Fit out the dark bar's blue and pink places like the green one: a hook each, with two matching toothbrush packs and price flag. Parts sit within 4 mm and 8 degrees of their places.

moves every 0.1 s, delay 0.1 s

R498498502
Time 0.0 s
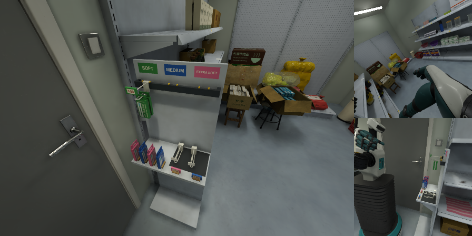C536 R581525267495542591600500506096t515488623i521606624m504606625r487607622l472604602e595526157 E511528

hold
Ri501500500r500489501l500498501
R498499501i502500500m501500500r500458494l502476507
Rm502500500r502437467l506446496
Rm502500500r503449447l507439468
Ri501500500r502476456l505461455
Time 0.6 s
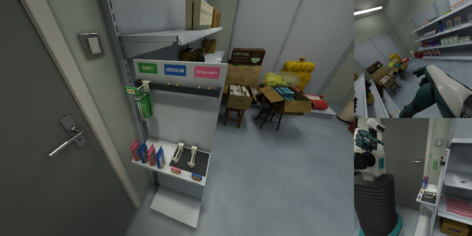C536 R581525267495542591600500506096t515488623i523605624m505606625r488551603l476563606e595527157 E511528

Rr501496479l501489465
Rl500501483
Rr500500498
Rr500501496l501500497 B499502501
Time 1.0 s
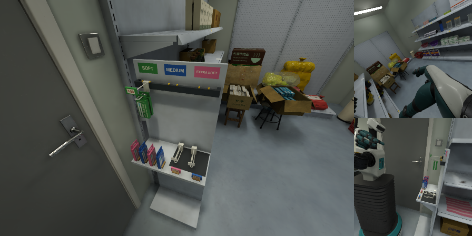C536 R581525267495542591600500506096t515488623i524605624m506606625r490539570l478539562e595527157 E511528

B495507505
Rr500500498 B490514511
Rr500500499 B486521516
B481527520
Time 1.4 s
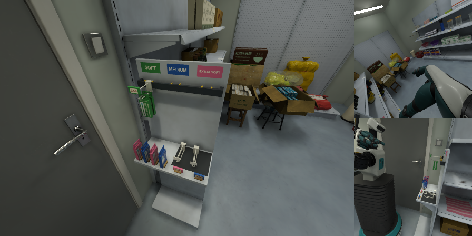C536 R580525267494542591600500506096t515488623i524605624m506606625r490540567l479539560e591526156 E511528

B477532525
B474537529
B470541532
B468544534
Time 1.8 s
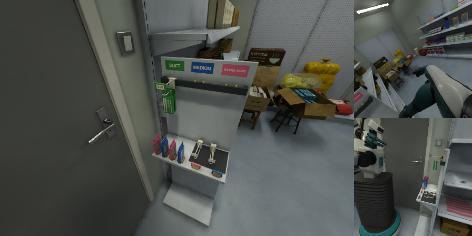C536 R581525267495542591600500506096t515488623i524605624m506606625r490540566l479539560e592526156 E511528

B466547537
B466547537
B466547537
B466546536
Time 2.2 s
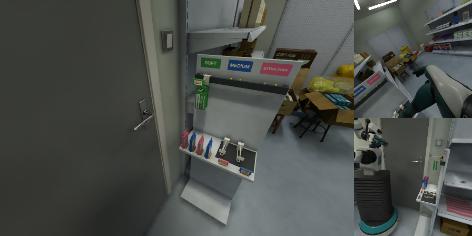C536 R581525267495542591600500506096t515488623i524605624m506606625r490540566l479539560e593527157 E511528

B467546535
B469543533
B472539530
B476534527
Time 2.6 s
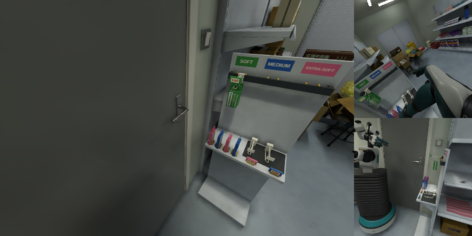C536 R581525267495542591600500506096t515488623i524605624m506606625r490540566l479539560e594527157 E511528

B480529523
B484523518
B488517513
B493510507
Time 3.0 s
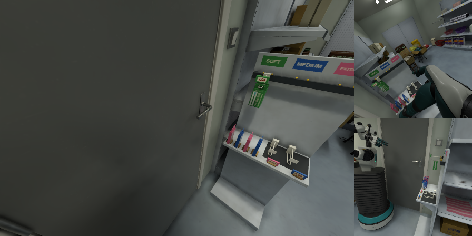C536 R581525267495542591600500506096t515488623i524605624m506606625r490540566l479539560e596527158 E511528

hold
hold
hold
R497502502e500505501
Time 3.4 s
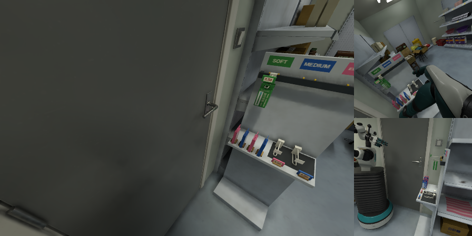C536 R581525267495542591600500506096t515488623i524605624m506606625r490540566l479539560e596527157 E511528

R496509502e502514503
R497517503e506525507
R498518502e508530508
R499511501e506525505
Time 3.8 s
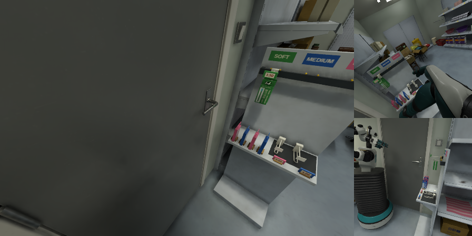C537 R581525265495542591600500506096t515488623i524605624m506606625r490540566l479539560e596529156 E511528

R498502499
hold
hold
hold
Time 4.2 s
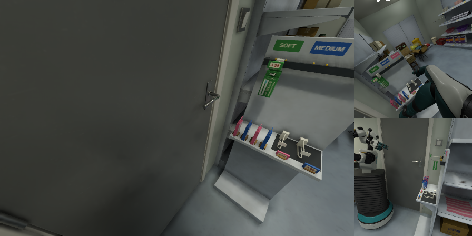C538 R580523262495542591600500506096t515488623i524605624m506606625r490540566l479539560e594528154 E511528

hold
hold
E488497
E463490
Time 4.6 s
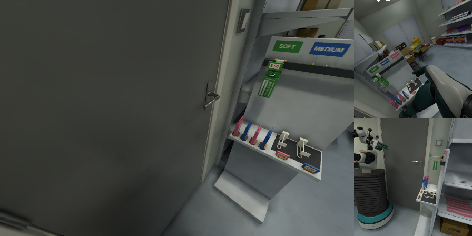C538 R580523262494542591600500506096t515488623i524605624m506606625r490540566l479539560e595528154 E511528

E429481
E398472
E379467
E376466
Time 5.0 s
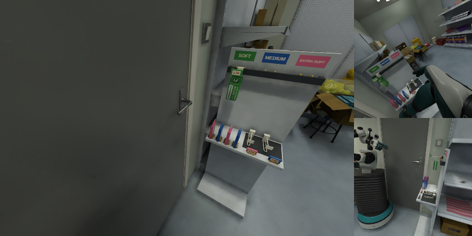C533 R566525284467542585593500536096t515488623i524605624m506606625r490540566l479539560e613530185 E493523

E391470
E421479
hold
hold
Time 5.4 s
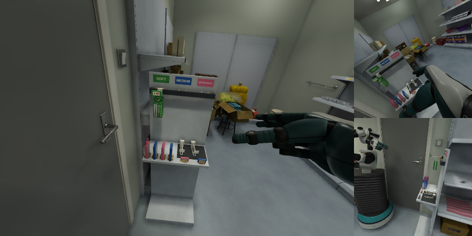C525 R535528305434542563569500572096t515488623i524605624m506606625r490540566l479539560e620533235 E468517

hold
hold
hold
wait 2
R496501502496501502500t500510501i500486501m500489500
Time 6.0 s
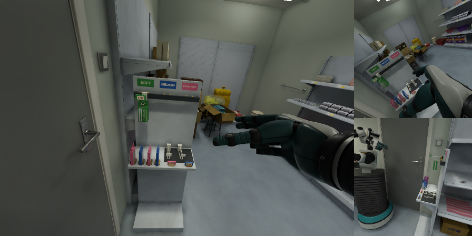C524 R532529306432542560566500575096t515488623i524605624m506606625r490540566l479539560e619533240 E465516

R493504504492503504500t500512501i500485501m500488500
R489507507487504506500t500513501i500487500m500488500
R487508508485505507500t500512500i500489500m500488500
R485508509483505508500t500513500i500488500m500488500
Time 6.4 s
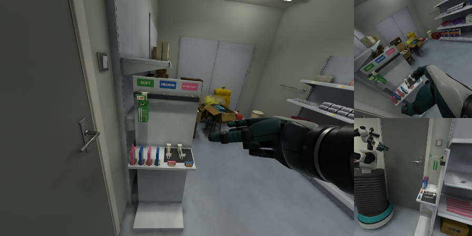C524 R529532309432546557569517570072t515503624i524588625m506592625r490540566l479539560e615524238 E465516

R484507510483504509500t500512500i500488500m500488500
R483507510483504510500t500511500i500488500m500488500
R483506510483504510500t500510500i500488500m500488500
R483506510483505509500t500510500i500489500m500488500
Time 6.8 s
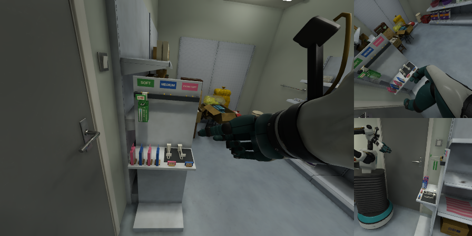C524 R523535312429550549570542558042t515517624i524572626m506576625r490540566l479539560e610513243 E465516

R482505510483504509500t500509500i500494500m500490500
R482505510483504509500t500508500i500497500m500495500
R482505510483504510500t500503500m500497500
R482505510483505509500t500500499i500499500
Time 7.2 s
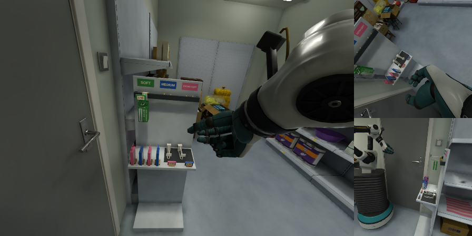C524 R516538316425551541566564540025t515526625i524566626m506567625r490540566l479539560e604506251 E465516

R482505509484504509500t500505499i500496499m500496499r500500499l500500499
R482505509483504509500t500501500i500499500m500499500r500500499
R482505509483504509500t500506499i500497499m500497499
R482506509483505509500t500500501i500502500m500501500r500500501
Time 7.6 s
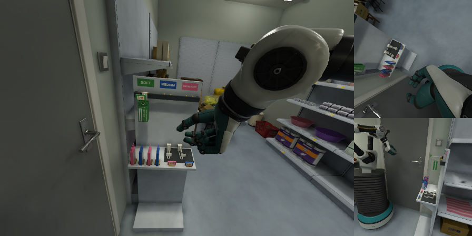C524 R509541320421551534559579519020t515529624i524563625m506564625r490540566l479539559e599502260 E465516

R482506508483505509500r500500501l500500501
R483506507483505508500
R483506506483505508500t500499500
R482507505483506508500
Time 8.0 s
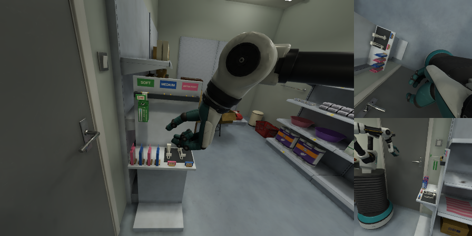C524 R502544323417549528550587494022t515529625i524565625m506565625r490540566l479539560e594500269 E465516

R481508504483506507500
R481508503483505507500
R481508501482505506500
R481509500482506506500
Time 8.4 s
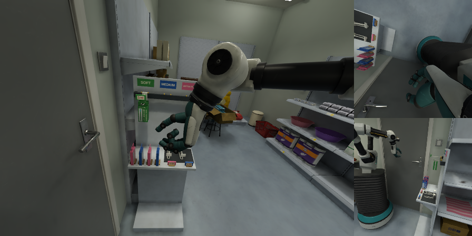C524 R494548325415548522540586468022t515528624i524565625m506565625r490540567l479539560e588499277 E465516

R481509499482506506500
R481510498483506507500
R482510498483506507500
R482510498483506507500
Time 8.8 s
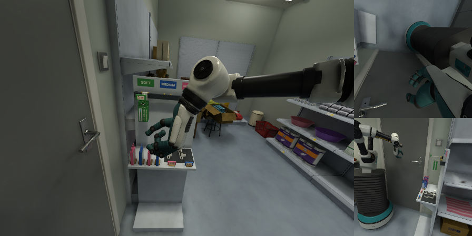C524 R486553325413545518529578444022t515528624i524565625m506565625r490540567l479539560e583499284 E465516

R483510498482506507500
R483510498483507507500
R485509498485507507500
R491505498490504504500
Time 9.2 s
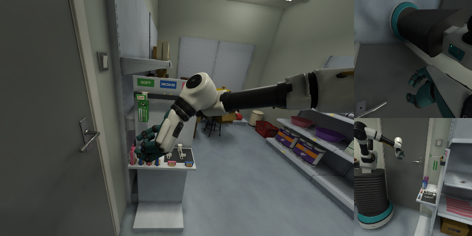C524 R479557324410541516515563424022t515528624i524565625m506565625r490540567l479539560e580501290 E465516

R497501498496501502500
hold
hold
hold
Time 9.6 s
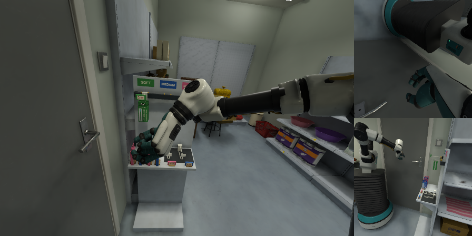C524 R479558324410540515514561422022t515528624i524565625m506565625r490540567l479539560e580502292 E465516

hold
hold
R498498497
R498497496
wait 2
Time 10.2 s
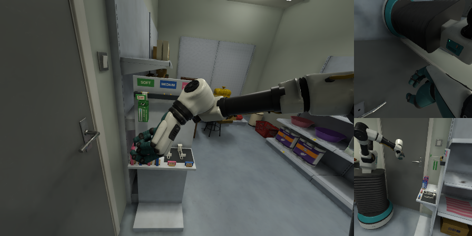C524 R478557324410540515514561422022t515528624i524565625m506565625r490540567l479539560e580502291 E465516

hold
R496504501493504503500
R493509502487507507500
R492511503484508509500
